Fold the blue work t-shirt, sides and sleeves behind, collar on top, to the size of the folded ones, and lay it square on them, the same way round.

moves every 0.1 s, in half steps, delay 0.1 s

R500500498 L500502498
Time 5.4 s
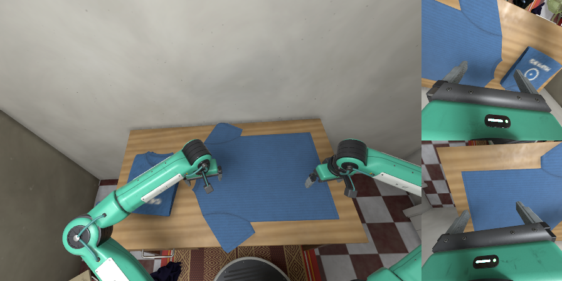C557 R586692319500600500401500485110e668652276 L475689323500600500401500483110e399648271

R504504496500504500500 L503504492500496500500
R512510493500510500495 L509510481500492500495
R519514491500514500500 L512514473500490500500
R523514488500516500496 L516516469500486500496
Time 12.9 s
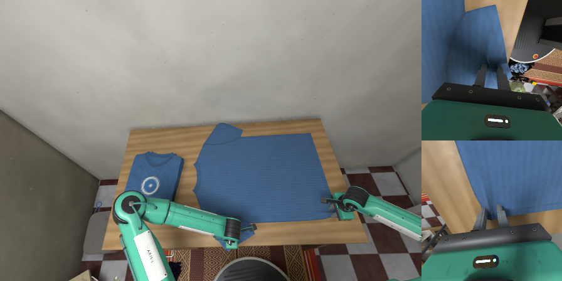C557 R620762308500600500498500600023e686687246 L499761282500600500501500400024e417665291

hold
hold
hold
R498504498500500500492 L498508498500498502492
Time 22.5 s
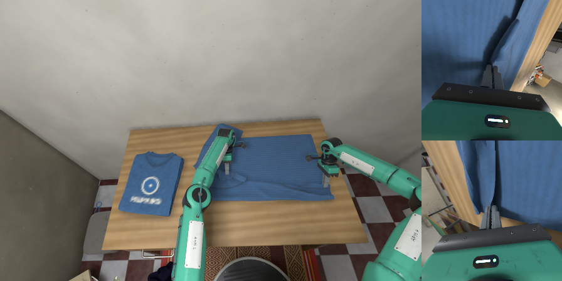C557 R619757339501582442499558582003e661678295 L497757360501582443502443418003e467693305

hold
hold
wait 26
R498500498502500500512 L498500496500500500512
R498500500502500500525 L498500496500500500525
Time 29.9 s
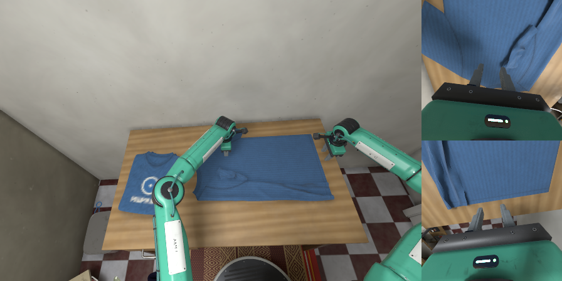C557 R619732370500600500499500600040e666668289 L497732381500600500501500400038e446665303

R471500492 L470500480500496500500 B506494493
R467500493502496500500 L466502477500496500500 B507493492
R463500493e485492515 L461502476500496500500 B508493490
R461500492500496500500e484488516 L459500474500496500500 B509492489
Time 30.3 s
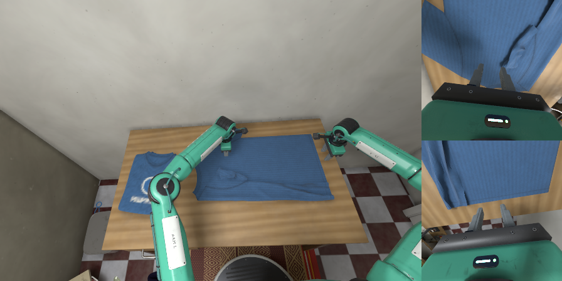C557 R618732370500600500498500600040e668667291 L497732381500600500502500400038e443663305

R459500491500494500500 L456500471500496500500 B510491489
R456500489 L452500470500494500500 B510491488
R452500488500496500500 L452500468500494500500 B510490487
R450500487500494502500 L449500467500496500500 B511489487
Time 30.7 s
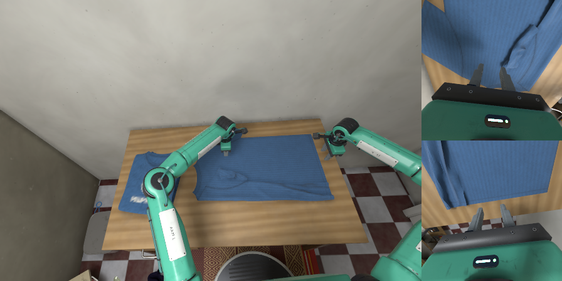C557 R618732370501600500499500600040e673665294 L497732381500600500502500400038e438660310

R452500489500494502500 L448500465500496500500 B511489487
R450502490500494500500 L448502466500494500500e451488473 B511489486
R447500489500494500500 L445502463500494500500e451488472 B512489485
R447500487500494500500 L445500463498494500500e452490472 B512489485
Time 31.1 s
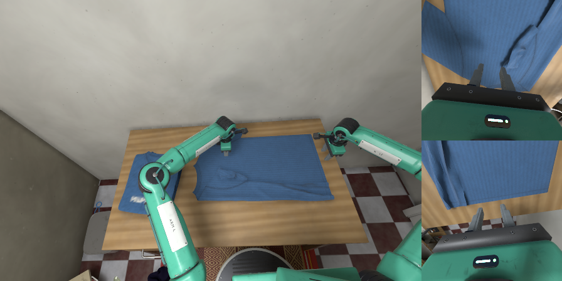C557 R619732370500600500498500600040e677664298 L497732381500600501502501400038e434657314

R449502490500494500500 L446502466498494500500e452498473 B512489486
R449500488500494500500 L446500466500494500500e451500471 B512489486
R448500489500496500500 L448500466500494500500e452498469 B511489486
R450500489500496500500 L449500465e456498471 B511489486
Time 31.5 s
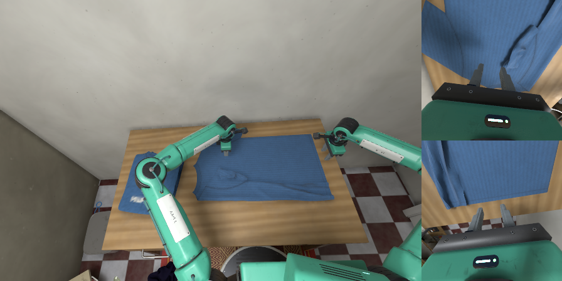C557 R619732370500600500498500600040e681663302 L497732381500600501502501400038e432656317

R454500488500494500500 L451500467500496500500e458498471 B511490487
R456502490500494500500 L453500471500494500500e462498472 B510491488
R456502491500496500500 L455502470498494501500 B510491488
R460500490501496502500 L459500472498496501500 B509491489
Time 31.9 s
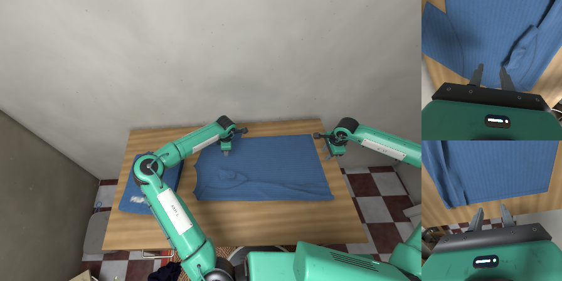C557 R619732370501600500498500600040e684662305 L497732381500600501501501400038e430656320

R464500491501496502500 L464500475500496500500 B508492490
R468500491500496500500e480490516 L466500477 B507493491
R470500492500496500500 L468502478500498500500 B507494492
R475502493 L474502483500496500500 B506495493
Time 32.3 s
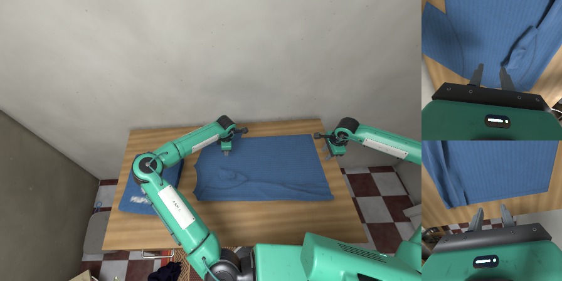C557 R619732370500600500498500600040e687660307 L497732381500600500501500400038e429657321

R480502496500498500500 L479500486 B505495494
R484500495 L481500487 B504496495
R488500495 L488500489 B503497497
R492500496 L494502494500498500500 B502499498
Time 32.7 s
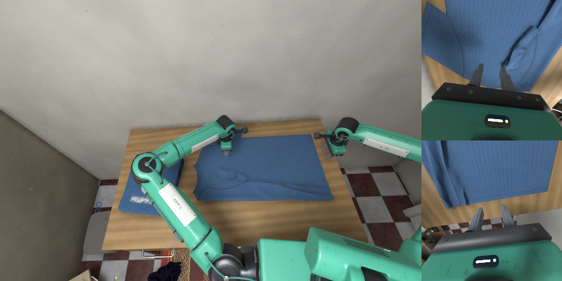C557 R619732370500600500499500600040e688660309 L498731381500600500501500400038e429657321

L497502497
hold
hold
hold
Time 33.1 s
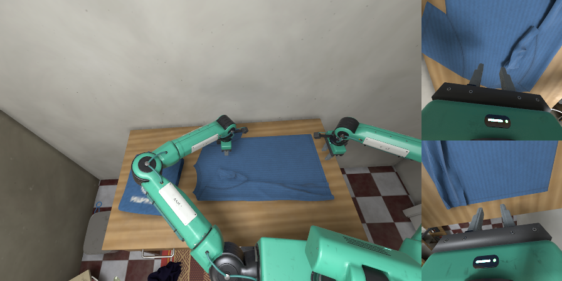C557 R619732370500600500499500600040e688660309 L497732382500600500501500400038e429658321

hold
R499500515 L499500517
R499500536 L500500538
R500502551 L499502555
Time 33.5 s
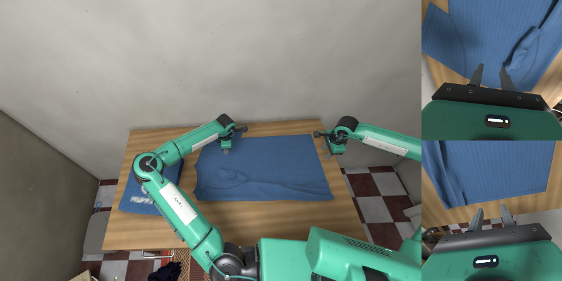C557 R619731374500600500499500600040e686660311 L497731386500600500502500400038e431658323

R499504561 L499504566
R497506568 L499506574
R499510572 L501510578e552510542
R499516574 L499516578e557514544
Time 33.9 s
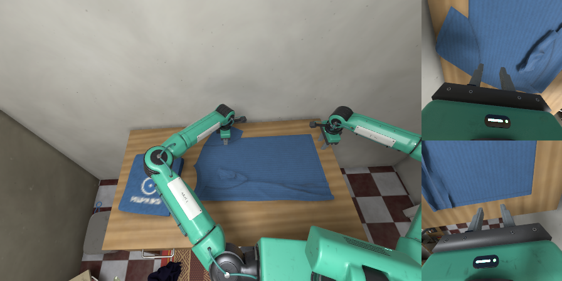C557 R619732387500600499499501600040e681662317 L497732400500600500501500400038e437660329

R499524572 L499522578e556522542
R499532566 L499530572
R500538557 L500538563
R499544549502498499500 L501544552
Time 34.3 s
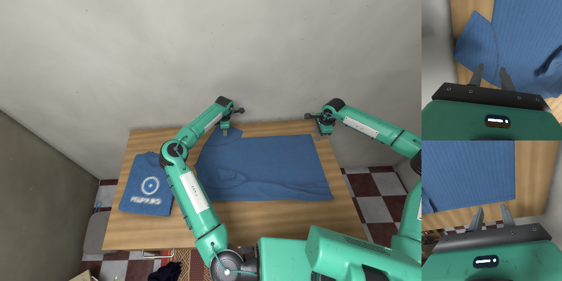C557 R619739405500600499499501600040e668669327 L497739419501600500502500400038e451666339

R501548540 L500548544
R499550530 L500550532
R501552521 L501550521501498502500
R500548513 L501548515
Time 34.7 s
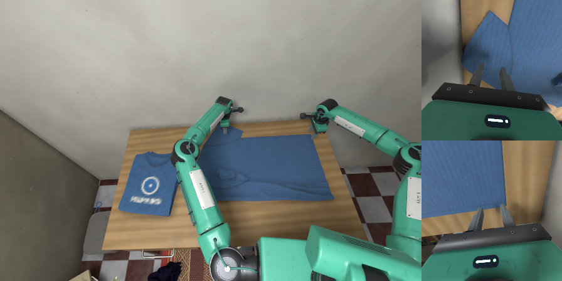C557 R618750412500600500498500600040e662676331 L497750427500600500502500400038e459674344

R500544506 L501546508
R501538502 L499538503
R500530500 L500530500
R499524498e487508506 L501522497
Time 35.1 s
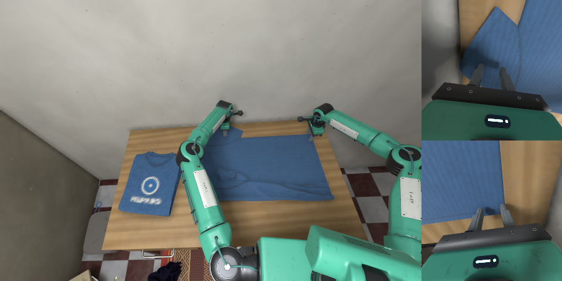C557 R618758414500600500498500600040e660681332 L497759429500600500502500400038e461679346

R501518497 L501516497
R499512498 L501514497
R501512497 L499512498
L499508498
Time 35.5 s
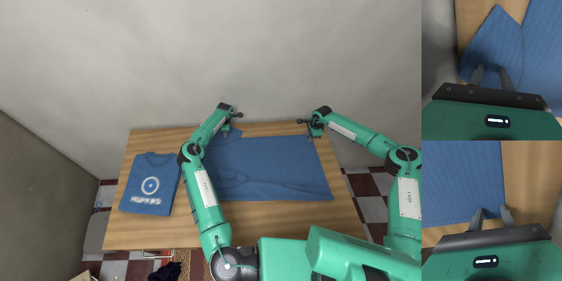C557 R618761414500600500498500600040e659682333 L497761429500600500502500400038e462681346

R501506497
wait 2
R501506497500500500494 L501506496500500500495
R501506496500500500490 L501506496500500500490
L500506494500500500490
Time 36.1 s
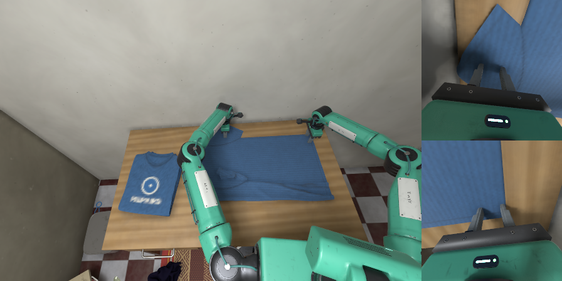C557 R618761413500600500498500600030e659682333 L497761428500600500502500400038e461681346

R501506496500500500494 L500506494500500500490
L500506494500500500490
R501506496500500500495 L499506496500500500490
L499506496
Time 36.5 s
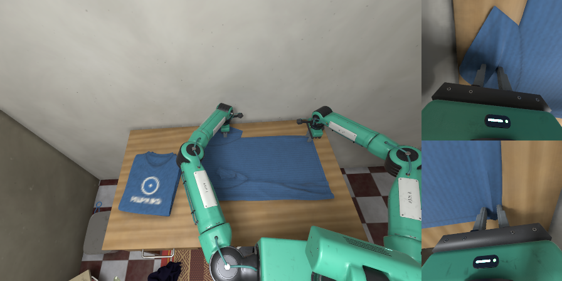C557 R618761413500600500498500600019e660682332 L497761428500600501502501400019e461681345

R501506496 L499506496
L499506496
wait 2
R501506496500500500495 L499506496500500500495
R500506494
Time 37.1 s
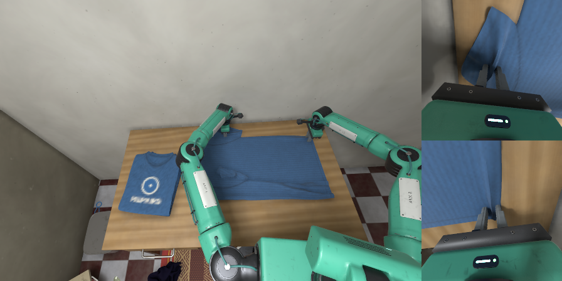C557 R618761413500600501498499600018e660682332 L497761428500600501502501400019e460681345

hold
R501506496 L499506496
R501506496498500501494 L499506496498500501494
R500506494 L500506494
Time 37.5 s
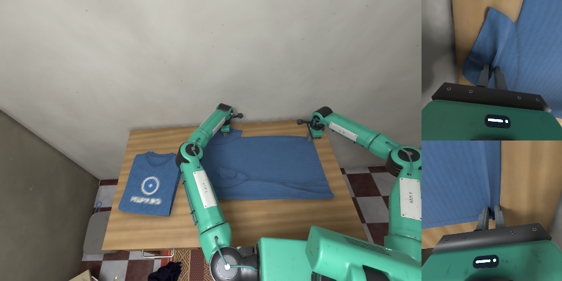C557 R618761413500600501498499600007e660682332 L497761427500600501502501400007e460681345

R502506493500500500495 L500506494500500500495
R502506493 L500506494
R502506493 L498506494
hold
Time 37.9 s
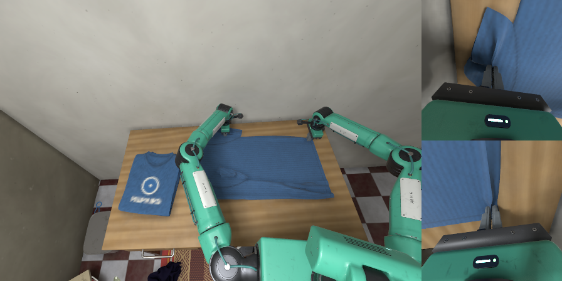C557 R618761412500600501498499600004e661681332 L497761427500600500502500400003e460680345

hold
hold
R501498496502500499500 L498492494502500499500
R501488496504500499500 L498478494504500501500
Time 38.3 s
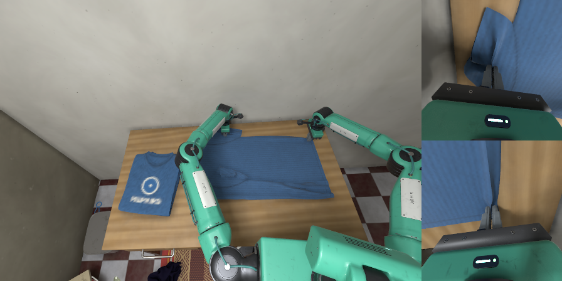C557 R618761412500600501498499600004e662681331 L497761427500600501502501400003e459680345

R500482494506500500500 L499468492506500500500
R501478491509500501500 L501462489508500499500
R501478489509500501500 L499460485509500501500e480464485
R501476489510500499500 L501458478509500501500
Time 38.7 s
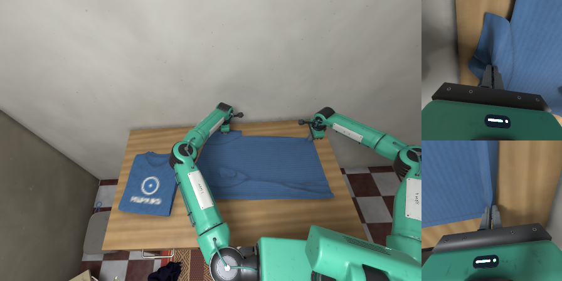C557 R619756410500600507498493600004e666677329 L497753425500600507502507400003e454673342

R501476483511500501500 L501456470511500501500
R501474478511500501500 L499454465513500500500
R501476472513500500500 L500454456513500500500
R500476468515500499500 L501458447513500500500
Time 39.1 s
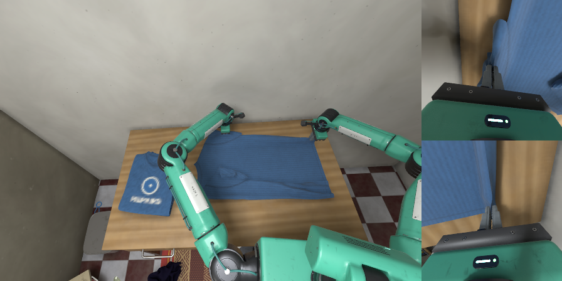C557 R619751406500599516498484599004e673672324 L497743417499599516502516401003e444664335

R501480464515500501500 L501464439513500500500
R501482460515500501500 L501468432513500500500
R503486457515500499500e529478473 L501476426515500499500
R502490455515500499500 L502484423515500499500e458480457
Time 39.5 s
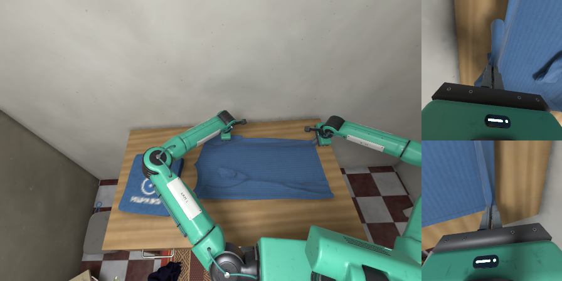C557 R619747398500596527498473596004e681667318 L497735403499596527502527404003e432659325

R501496453515500499500 L501494422515500499500e461488460
R503502453513500500500 L501502422515500499500e465496463
R502508455513500502500 L500514424513500502500
R499512460515500501500 L502522430513500502500
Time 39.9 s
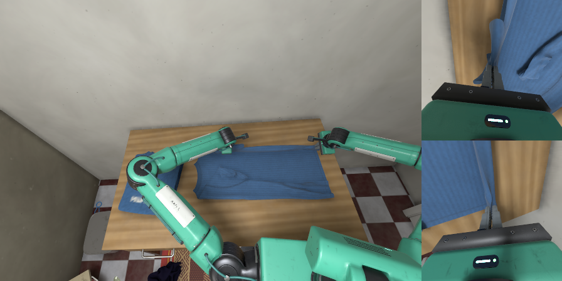C557 R619746389499593536498464593004e686666312 L498735388500593537502537407003e425657318

R501514464515500499500 L503528438513500500500e470536480
R499516466515500499500 L501532445513500500500e472546484
R499520473513500500500 L499536454513500500500e482532489
R503522478513500500500 L502536461513500500500
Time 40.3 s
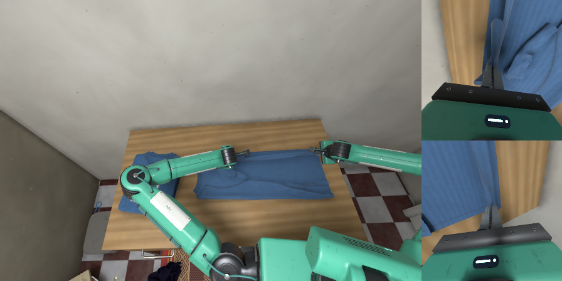C557 R619749381499589546498454589004e692667308 L498741374499589546501546411003e419664313

R504522482511500501500 L503538470513500500500
R501520485511500501500 L501538477510500499500
R499518490511500501500 L501536483508500499500e494530502
R500518494508500499500 L501532489508500499500e494538502
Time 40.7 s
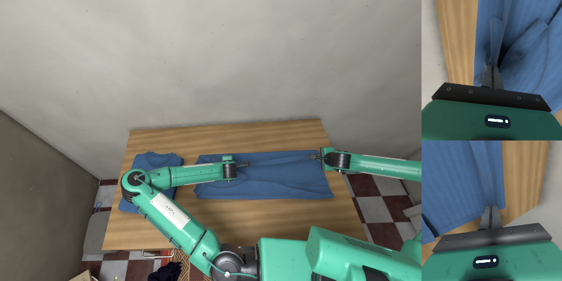C557 R619754377499584554498446584004e695672305 L498750368499584554502554416003e416671312

R501516496508500499500 L500528494508500499500e499530503
R499512498506500500500 L501522496506500500500e501518504
L501512496504500501500
hold
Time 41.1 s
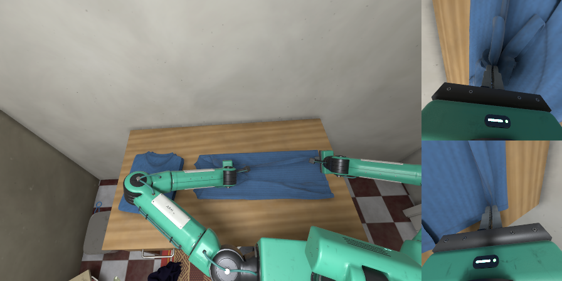C557 R619757377499582557498443582004e695675305 L498755367499582557502557418003e416676312

R501500497
hold
hold
hold
L503502501
